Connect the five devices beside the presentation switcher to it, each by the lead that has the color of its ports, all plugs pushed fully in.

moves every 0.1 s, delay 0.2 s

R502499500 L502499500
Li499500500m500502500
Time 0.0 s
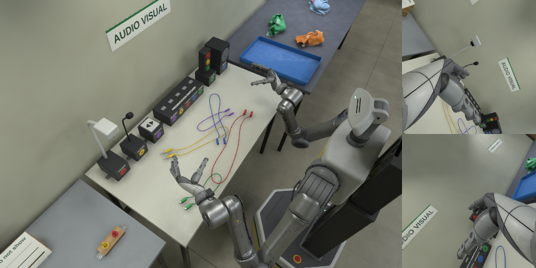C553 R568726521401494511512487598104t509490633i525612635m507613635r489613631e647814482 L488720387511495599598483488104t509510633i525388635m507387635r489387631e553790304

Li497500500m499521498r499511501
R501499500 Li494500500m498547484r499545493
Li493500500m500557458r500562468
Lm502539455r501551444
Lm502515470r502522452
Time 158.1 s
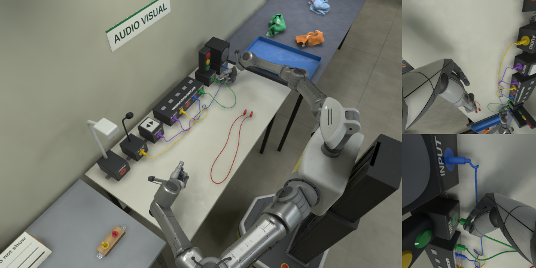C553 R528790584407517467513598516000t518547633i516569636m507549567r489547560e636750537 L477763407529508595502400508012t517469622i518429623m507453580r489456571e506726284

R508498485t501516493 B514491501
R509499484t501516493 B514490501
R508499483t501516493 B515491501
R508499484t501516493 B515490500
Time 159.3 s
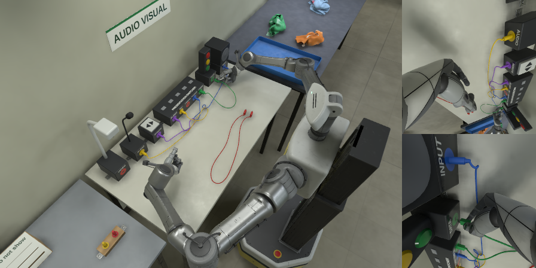C553 R529789584407517467513598516000t518547633i516569636m507549567r489547560e649747556 L469763425529508595502400508012t517469622i518429623m507453580r489456571e499726303

R506499490t501516493 B509494500
R505498490t501516493 B508494500
R505499492t501516493 B507496500
R503500494t501516493 B505497500
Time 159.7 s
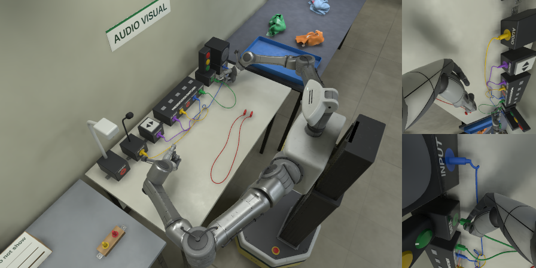C553 R528790584407517467513598516000t518547633i516569636m507549567r489547560e651745561 L467763430529508595502400508012t517469622i518429623m507453580r489456571e497726307

R502499496t501516493 B504498500
R502498496t501516493
Rt501516493 B501499500
R501499499t501516493
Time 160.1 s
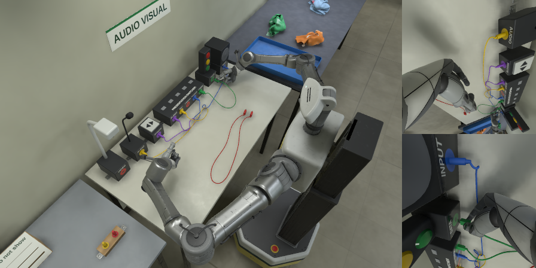C553 R528790584407517466513598516000t518547633i516569636m507549567r489547560e652745563 L466763432529508595502400508012t517469622i518429623m507453580r489456571e496726310

Rt501516493
Rt501516493
Rt501516493
Rt501516493
Rt501516493
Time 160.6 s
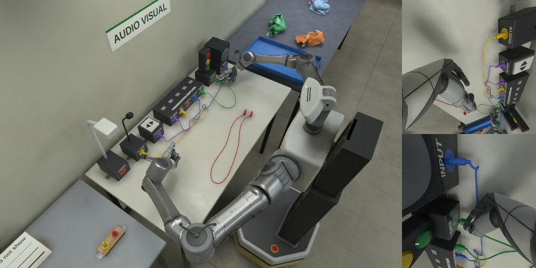C553 R528790584407517466513598516000t518547633i516569636m507549567r489547560e652745564 L466763432529508595502400508012t517469622i518429623m507453580r489456571e496726310

Rt501516493
Rt501516493
Rt501516493
Rt501516493
R500500500499500501500t501516493
R499501500496500504500t501516493
R499503501493499506500t501516493
R499504502491499508500t501516493
R498503502492500508500t501518492i504476491
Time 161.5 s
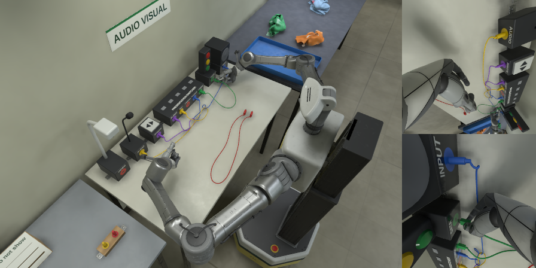C553 R528790584407513466509599512000t518547633i516569636m507549567r489547560e652746563 L466763432529508595502400508012t517469622i518429623m507453580r489456571e496726310

R498502501495500506500t502522489i505471488
R498500501t502520491i505473490
R497500501t501515494i501478492
R497498502t501515494
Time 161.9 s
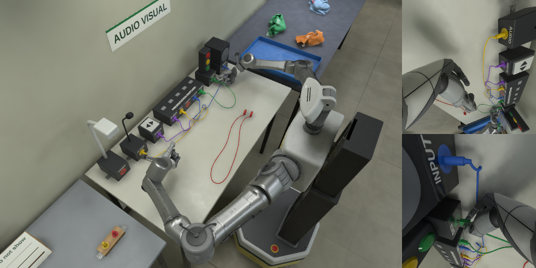C553 R527791585407502464500600503000t518548632i523569636m507549567r489547560e651754562 L466763432529508595502400508012t517469622i518429623m507453580r489456571e496726310

Rt502520491i501474489
Rt503525488i503470487
Rt503529485i503466484
Rt504534481i505461480
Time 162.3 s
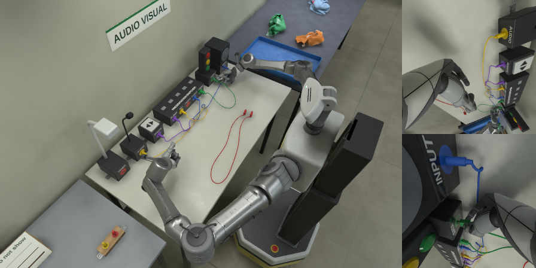C553 R527791585407501464500600503000t518547633i520569636m507549567r489547560e650755562 L466763432529508595502400508012t517469622i518429623m507453580r489456571e496726310

Rt505536479i507459478
R500500499t505538477i508458476
R502500498t505538477
R504499497t505537477
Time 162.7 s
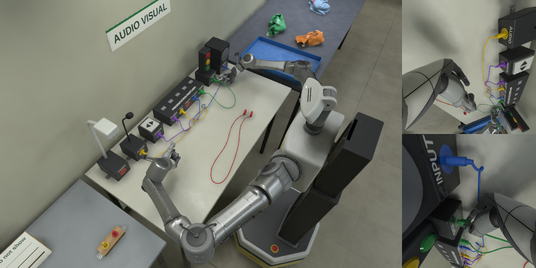C553 R527791585407501464500600503000t518547633i517568635m507549567r489547560e650755562 L466763432529508595502400508012t517469622i518429623m507453580r489456571e496726311

R506498496t504532482i508461481
Rt503525487i506468486m500500499r500500499
R503499498t501518492i504475491m500500498
Rt501516493i504478492m500500499
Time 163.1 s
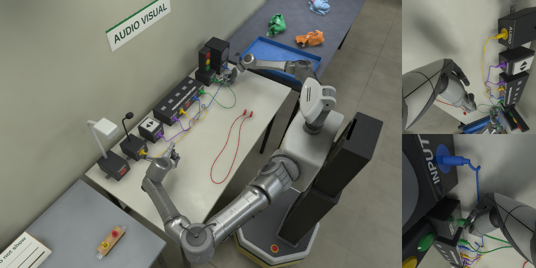C553 R528791584407501464500600503000t518548632i516569635m507549567r489547560e652754562 L466763432529508595502400508012t517469622i518429623m507453580r489456571e496726310

Rt501516493m500500501
Rt501516493r500500501
Rt501516493
R500499499t501517493
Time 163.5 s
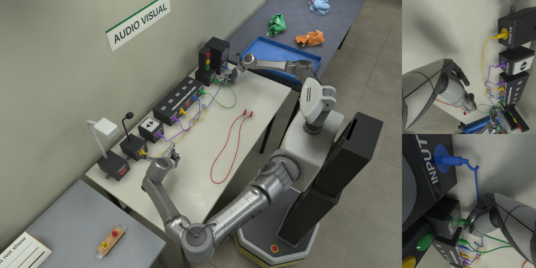C553 R528791584407501464500600503000t518547633i517569636m507549567r489547559e653754561 L466763432529508595502400508012t517469622i518429623m507453580r489456571e496726310

R500499498t501517493
Rt501517493
Rt501517493
Rt501517493
Rt501517493
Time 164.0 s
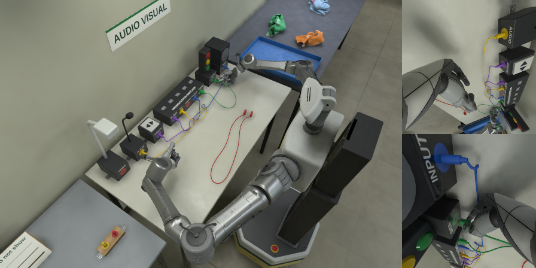C553 R528791584407501464500600503000t518546633i517569636m507549567r489547560e653754561 L466763432529508595502400508012t517469622i518429623m507453580r489456571e496726310

R500499500499500500500t501517493
R499499502498500499500t501517493
R498500503498500498500t501517493
R498500503499500498500t501517493
R497499502t501517493
R497499501t501517493
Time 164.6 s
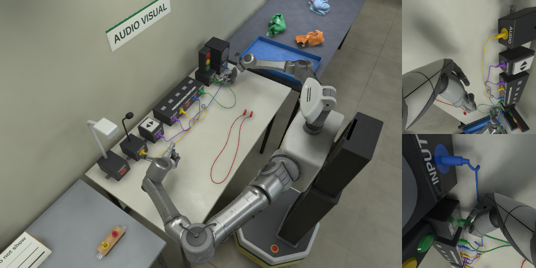C553 R528791585407502464502600501000t518546633i517569636m507549567r489547560e651754562 L466763432529508595502400508012t517469622i518429623m507453580r489456571e496726310

R498499501t501517493
Rt502519492i504477491
Rt502523489i504472489
Rt503528486i505468486
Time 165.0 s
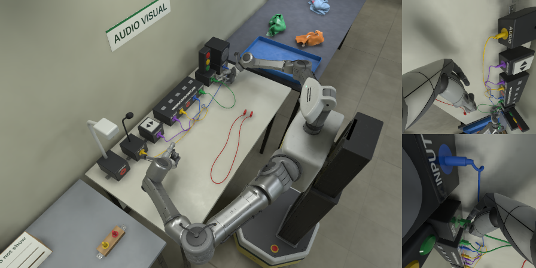C553 R526791585407503464503600501000t518546633i517569635m507549567r489547560e649754562 L466763432529508595502400508012t517469622i518429623m507453580r489456571e496726310

Rt504531483i505464482
Rt504534481i505461480
R499499501t505538477i508458477
R497499501t505538476i509457476
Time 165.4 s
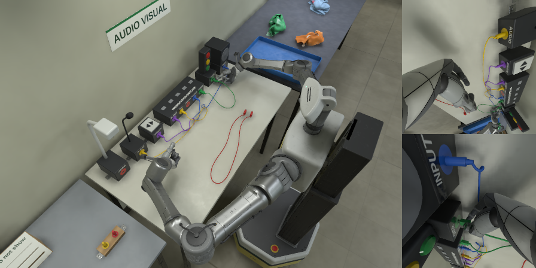C553 R526791586407503464503600501000t518547633i517568635m507549567r489547560e649754562 L466763432529508595502400508012t517469622i518429623m507453580r489456571e496726310

R495499502t505538477
R494499502t505537477
R493499503t505537477
R492499504t505537477
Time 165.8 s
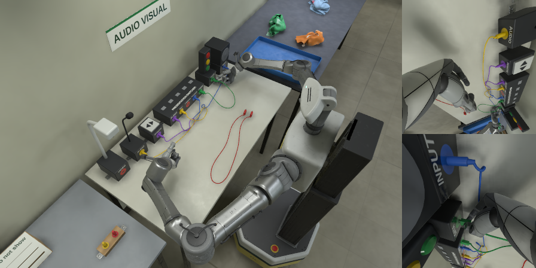C553 R526791586407503464503600501000t518548632i516569635m507549567r489547560e648754562 L467763432529508595502400508012t517469622i518429623m507453580r489456571e496726310

R492499504t505537477
R491499504t505537477
R491500503t505537477
Rt505537477
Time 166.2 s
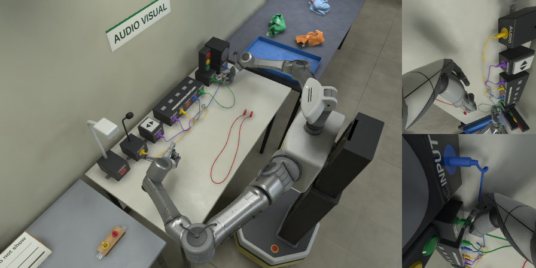C553 R525791587407503464503600501000t518548632i516569635m507549567r489547560e647755562 L467763432529508595502400508012t517469622i518429623m507453580r489456571e496726311

Rt505537477
Rt505537477
Rt505537477
R497499501t505537477
R502499499t505537477
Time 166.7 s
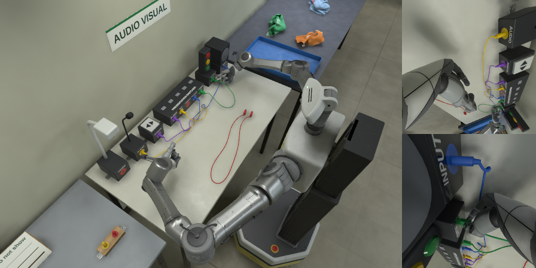C553 R524791587407503463503600501000t518548632i516569635m507549567r489547560e646755562 L467763432529508595502400508012t517469622i518429623m507453580r489456571e496726311

R503499498t505537477
Rt505537477
Rt505537477
Rt505537477
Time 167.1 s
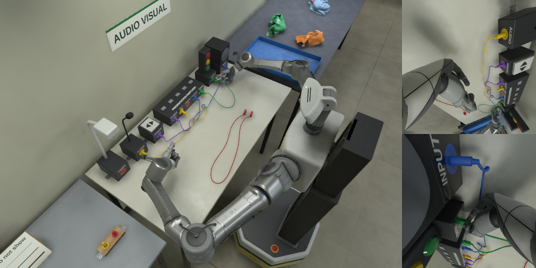C553 R525791586407503464503600501000t518548632i516569635m507549567r489547560e647754562 L466764432529508595502400508012t517469622i518429623m507453580r489456571e496726311

Rt504533481i508460480
Rt503526487i506467486 Lt500502502i500497503
Rt503526487 Lt498510508i498487510
Rt503526487 Lt495525512i498472512
Rt503527486 Lt494533509i499466506
